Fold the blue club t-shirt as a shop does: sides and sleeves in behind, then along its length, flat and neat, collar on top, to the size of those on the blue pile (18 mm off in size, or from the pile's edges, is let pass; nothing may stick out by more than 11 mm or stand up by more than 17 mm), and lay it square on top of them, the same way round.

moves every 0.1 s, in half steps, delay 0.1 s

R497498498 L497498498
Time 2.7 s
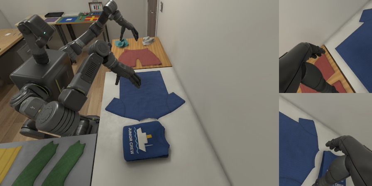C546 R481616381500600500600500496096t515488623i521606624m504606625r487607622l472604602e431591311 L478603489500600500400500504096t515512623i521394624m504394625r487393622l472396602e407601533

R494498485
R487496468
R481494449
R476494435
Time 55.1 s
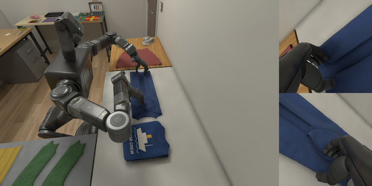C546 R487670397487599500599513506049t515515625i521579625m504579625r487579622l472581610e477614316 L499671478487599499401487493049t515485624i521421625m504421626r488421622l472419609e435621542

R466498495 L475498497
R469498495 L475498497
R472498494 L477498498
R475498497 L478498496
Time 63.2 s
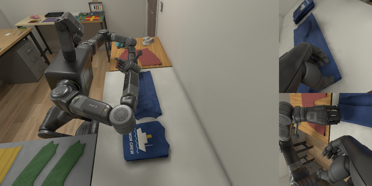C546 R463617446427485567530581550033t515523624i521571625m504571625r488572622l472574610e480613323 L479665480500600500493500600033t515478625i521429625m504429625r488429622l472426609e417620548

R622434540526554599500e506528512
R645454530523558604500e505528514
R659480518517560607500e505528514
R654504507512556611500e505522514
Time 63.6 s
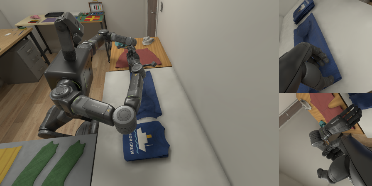C546 R490604455482440578494580560033t515523624i521571625m504571625r488572622l472574610e482618326 L479665480500600500493500600033t515478625i521429625m504429625r488429622l472426609e417620548

R639528501508552623500
R611542498510546632500
R580552497509542636500
R551552498510536632500
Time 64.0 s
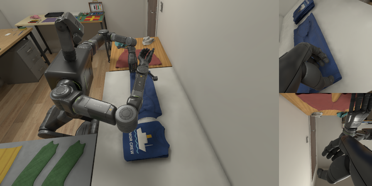C546 R520610455557453568458554573033t515523624i521571625m504571625r488572622l472574610e483620329 L479665480500600500493500600033t515478625i521429625m504429625r488429622l472426609e417620548

R530544500508532618500e508476523
R519536501507530605500e508480526
R508526503502526591500e509478529
R502520501500524580500e507476528
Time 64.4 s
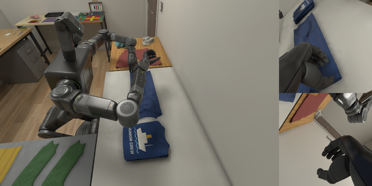C546 R527621455586508550449512585033t515523624i521571625m504571625r488572622l472574610e484617333 L479665480500600500493500600033t515478625i521429625m504429625r488429622l472426609e417619548

R497522498495522574500e507476525
R494528491492522571500e505478521
R486534485488522570500
R481536479487522568500
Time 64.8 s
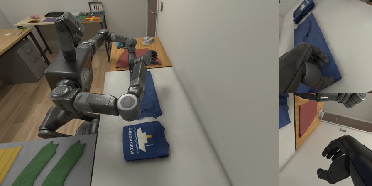C546 R527629454577552536462492592033t515523624i521571625m504571625r488572622l472574610e485613338 L479665480500600500493500600033t515478625i521429625m504429625r488429622l472426609e417620548

R476538475484520565500
R471536471484518563500
R466528472482516559500e500482513
R463520473484514553500e500480510
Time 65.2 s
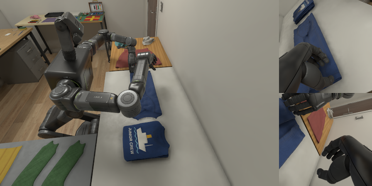C546 R521638448551584520479489597033t515523624i521571625m504571625r488572622l472574610e486610341 L479665480500600500493500600033t515478625i521429625m504429625r488429622l472426609e417619548

R461512476484512548500e500482510
R459508477487510545500e502490511
R463502480487508540500e502492511
R466498482488506533500e500492507
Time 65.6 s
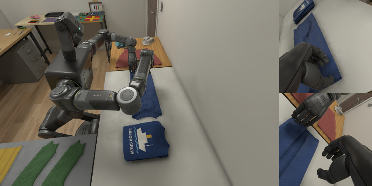C546 R512641443519598507490495599033t515523624i521571625m504571625r488572622l472574610e486606343 L479665480500600500493500600033t515478625i521429625m504429625r488429622l472426609e417620548

R469496485490504527500e500490507
R474494488493502522500
R480496490494502518500
R486496492496502512500
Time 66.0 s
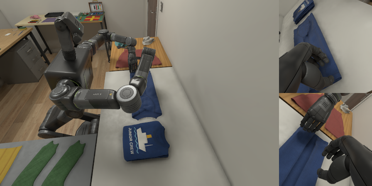C546 R506641441504600501493499600033t515523624i521571625m504571625r488572622l472574610e486605343 L479665480500600500493500600033t515478625i521429625m504429625r488429622l472426609e417619548

R491496496498500506500
hold
hold
R500498507
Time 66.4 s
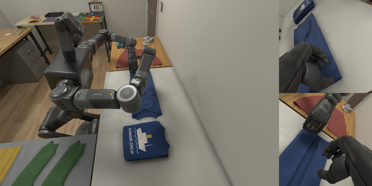C546 R505640440500600500493500600033t515523624i521571625m504571625r488572622l472574610e486605344 L479665480500600500493500600033t515478625i521429625m504429625r488429622l472426609e417619548

R503500517
R505504526
R508506533
R509508539
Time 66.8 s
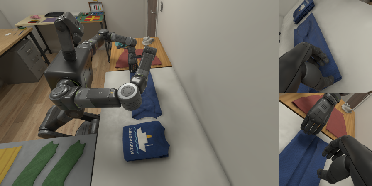C546 R506641444500600500493500600033t515523624i521571625m504571625r488572622l472574610e486605347 L479665480500600500493500600033t515478625i521429625m504429625r488429622l472426609e417619548

R509508544
R509512549e502502551
R511514553e500502557
R511516556503500500500e499506559
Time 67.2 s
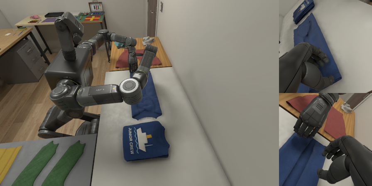C546 R508644454500600500493500600033t515523624i521571625m504571625r488572622l472574610e487606356 L479665480500600500493500600033t515478625i521429625m504429625r488429622l472426609e417619548

R512518558
R512524558 L500502497
R514526558 L501504496
R513530557 L499508494
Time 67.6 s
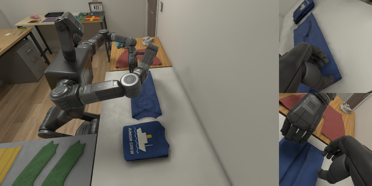C546 R511648465500600501493499600033t515523624i521571625m504571625r488572622l472574610e487608368 L479665480500600500493500600033t515478625i521429625m504429625r488429622l472426609e417620548

R511534553 L499510494
R509540549 L498512493498502499500
R509546542 L499514494
R506550532 L499516494498500499500
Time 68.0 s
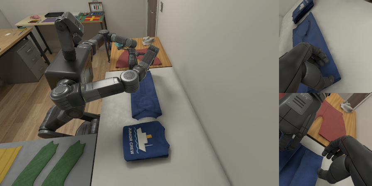C546 R514656476499600501493499600033t515523624i521571625m504571625r488572622l472574610e484613381 L479668479500600499494501600033t515478625i521429625m504429625r488429622l472426609e418620548

R505550524503500500500 L500516497
R503548517 L500516497
R500546510e491522518 L500516497498500499500
R499544504 L498514496
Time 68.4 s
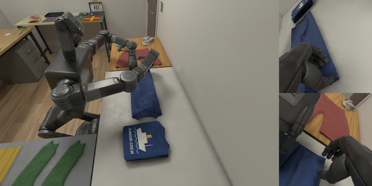C546 R515666481499600502493498600033t515523624i521571625m504571625r488572622l472574610e482619388 L479672479500600499493501600033t515478625i521429625m504429625r488429622l472426609e418621548

R500538500 L497512498
R498532499 L497510498
R497524498 L498508499499500502500
R497512498
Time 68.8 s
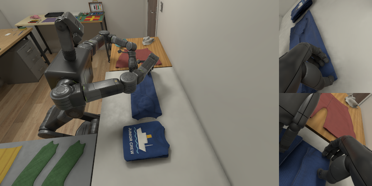C546 R515674481500600502493498600033t515523624i521571625m504571625r488572622l472574610e481623390 L479674479501600498493502600033t515478625i521429625m504429625r488429622l472426609e418622548

hold
L498504499500500500500t500499500i500501500
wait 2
R498504496t501501500 L498504496
R498504493t501502500i500498500m500498500r500498500l500498500 L499504494t501498500i500502500m500502500r500502500l501502500
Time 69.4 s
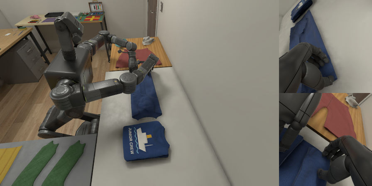C546 R515674482500600502493498600033t515522624i521571625m504571625r488572622l472574610e480623390 L479674479500600498493502600033t515477625i521429625m504429625r488429622l472426609e418622548

R499504492t501503500m500499500r500494500l500494500 Lt501495499m500501500r500506500l501506500
R500504490t501508499i500496500m500498500 L498504493t501489498i500505499m500502500l500506500
R498504489t501514497i500493498m500497499r500496500 L498502493t501485496i500507498m500503499
R498504489t501513497i500493498m500496499r500498500l500498500 L499502492t501487497m500503499r500502500l500502500
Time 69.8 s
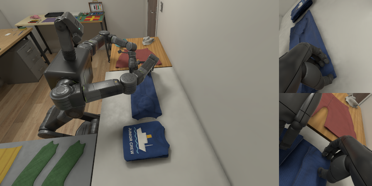C546 R515674481500600502493498600026t515527624i521568625m504569625r488566622l472568610e481624389 L479674478500600498493502600024t515471623i521433625m504431625r488434622l472432609e418622548

R498502489t501509498i500494499r500497500l500497500 Lt501492498i500505499m500503499r500502500l500502500
Rt501505499m500498500 L498500493l500502500
R499500492t500504499i500496499m500498500r500497500l501497500 L498498493t500497500i500503500m500502500r500502500l500502500
R498502489t500504499i500496499m500497500 Ll500502500
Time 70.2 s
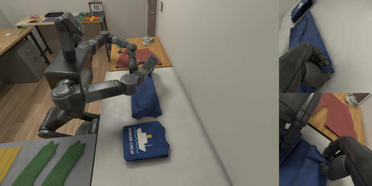C546 R515674479500600502493498600012t516537622i521563624m504565624r488563622l472565610e482624387 L479674477500600497493503600010t516462621i521438624m504435624r488436622l472434609e419622548

R498502489i500496499r500498500l500498500 L499498494t500496500i500503500m500502501r500502500l500502500
R498500489t500504499 L499500494m500502500r500502500l500502500
R500500490i500496499m500498500r500498500l500498500 L500500493t501495499i499504500m500503500r500503500l500503500
R500500490 L499500494t501495498i499504499r500503500l500503500
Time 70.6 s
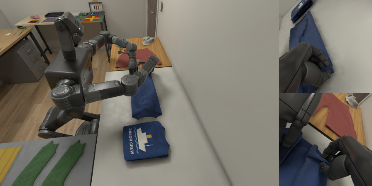C546 R515674478500600502493498600008t515539621i521562624m504563624r488561622l472563610e482624386 L479674476500600497493503600007t515460622i521440624m504437624r488439622l472437609e419622548

R499502492t501503499 L499500494t501494498i500504499m500503500
Ri499496500m500498500 Li500504499r500502500l500502500
Rt501503499 Lm500502500
Rt501504499r500499500l500499500 Li500504499m500502500r500502500
Ri500495499m500498500 Ll501501500
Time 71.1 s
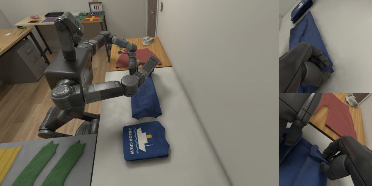C546 R515674478500600502493498600006t515540621i521560625m504562624r488559622l472561610e483624385 L479674476500600497493503600004t515460622i521441624m504440624r488443622l472441609e420623548

Rr500498500l500499500 Lt501494498i500505498m500502499
Rt501504499m500498500l500499500 Ll500501500
Rt501505499i500495498l500498500 Lt501493498i499504499
Rm500498500r500499500
hold
Ri500495499m500497500 Li500505499m500502500r500501500
Rt501505498 Ll500501500
Rt501506498r500499500 Lt501493498
Ri499495498m500497499l500499500 Li500505498m500503499r500501500
Ri499494498 Lt501492497i500506498
Rr500499500 Lr500502500l500501500
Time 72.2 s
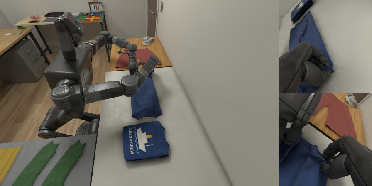C546 R515674478500600502493498600003t515541622i521559624m504559625r488556622l472558610e483624385 L479674476500600497493503600003t515459622i521442625m504441624r488444622l472443609e420623547

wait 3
R500494493 L498494496
R500488490 L498486493503500500500
R500480487 L500480490
R498476489t502507498l500499500 L500476487503500500500
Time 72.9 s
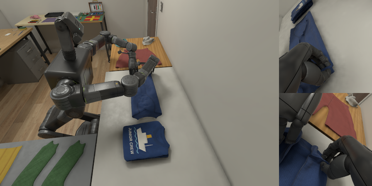C546 R515674477500600502493498600003t515540622i521558624m504559624r488555622l472558610e483624384 L479674475500600498493502600002t515459622i521442625m504441624r488445622l472444609e420622547

R500472487 L498474486503500500500
R500472487 L498472486504500501500
R498472486 L501472486e515488496
R498472486503500500500 L502472484504500501500
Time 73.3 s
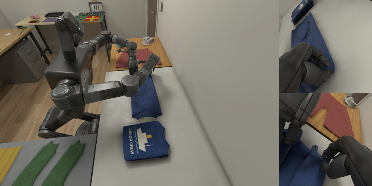C546 R516669475500600502493498600003t515541622i521558624m504559624r488555622l472557610e484621382 L479669473500600500493500600002t515459622i521442625m504441624r488446622l472444609e422622547

R500470483e506482482 L500470483
R499466482 L500468480504500501500
R500468480 L500468480
R500470480502500501500 L499470477504500501500
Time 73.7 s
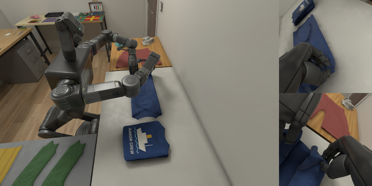C546 R516664472500600503493497600003t515541622i521558624m504559624r488555622l472557610e485618378 L480664470500600502493498600002t515459622i521442625m504442624r488446622l472444609e425619546

R501468478 L499468477
R501466476503500500500r500499500 L501468476503500500500
R499466474503500500500 L501468476504500501500
R500468473504500501500 L500468473506500499500
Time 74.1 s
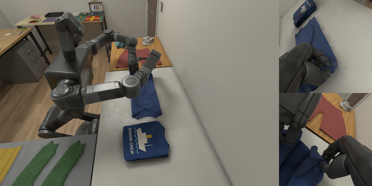C546 R516658469500600504493496600002t515541622i521558624m504559624r488555622l472557610e486615373 L480658466499600504493496600002t515459622i521442625m504442624r488446622l472444609e430618544

R501468471504500501500 L501466471
R501468468504500501500 L501466468504500501500
R499466467504500501500 L501466468504500501500
R501466466506500502500e502488464 L501468466506500499500
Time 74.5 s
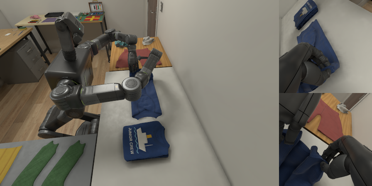C546 R517652463500600507493493600002t515541622i521558624m504559624r488554622l472557610e487614367 L481652461499600507493493599002t515459622i521442625m504442624r488446622l472444609e436616542

R503466465507500500500 L502468464506500499500
R502466464507500500500 L503466462506500499500
R501466461507500500500 L501464461506500502500
R502466457506500502500 L503464460507500500500
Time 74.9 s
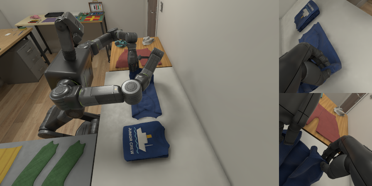C546 R517646457499599511493489599002t515541622i521558624m504559624r488554622l472557610e488612360 L481646455499599511493489599002t515459622i521442625m504442624r488446622l472444609e443612537

R503464455507500500500 L501466456507500500500e541466465
R502464454507500500500 L503466452507500500500e541464461
R500468453507500500500 L501468451507500500500
R501472451507500500500 L502472450507500500500
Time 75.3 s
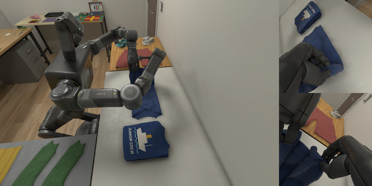C546 R518638448499599517493483598002t515541622i521558624m504559624r488554622l472557610e487611349 L482638446499599516493484598002t515459622i521442625m504442624r488446622l472444609e453605528

R504478448506500502500 L504478448507500500500
R505478446507500500500 L505480446507500500500
R506482442507500500500e491502451 L503480442506500499500
R502482440507500500500 L502482440506500499500
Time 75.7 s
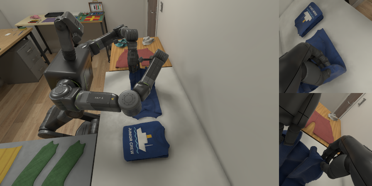C546 R519635440498598521493479598002t515541622i521558624m504559624r488554622l472557610e486612342 L483635437498598521494479598002t515459622i521442625m504442624r488446622l472444609e459602521

R502486440506500502500 L502486440507500500500
R504490441507500500500 L504492441507500500500
R504500441507500500500 L504498441507500500500e528476441
R503506442507500500500 L504506441508500499500e528480439
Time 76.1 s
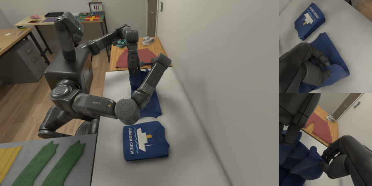C546 R520632428498597525494475597002t515541622i521558624m504559624r488554622l472557610e484613332 L484632426498597525494475597002t515459622i521442625m504442624r488446622l472444609e467597510

R503514442509500502500 L503514442510500500500e526484437
R503520445509500502500 L503520445510500500500
R505520446510500500500 L504522448507500500500
R502526450510500500500e477528461 L501526448507500500500
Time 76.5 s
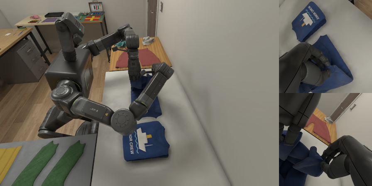C546 R521635417498595531494469595002t515541622i521558624m504559624r488554622l472557610e480619323 L485635415498595531494469595002t515459622i521443625m504442624r488446622l472444609e472594498

R503526452509500502500e479526465 L502526454508500499500
R502526457509500502500e480524470 L502526457510500500500
R501528461507498500500 L503526460508500499500
R503526462507500500500 L501526461507500500500
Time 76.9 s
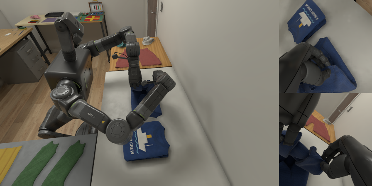C546 R522640408497593537494463593002t515541622i521558624m504559624r488554622l472557610e476624315 L486640406498593537494463593002t515459622i521443625m504442624r488446622l472444609e475594486

R502530464507500500500 L500530463507500500500
R501530466507500500500 L502530467507500500500
R501530468507500500500 L503530470506500499500
R501530471506500502500 L501530471506500499500
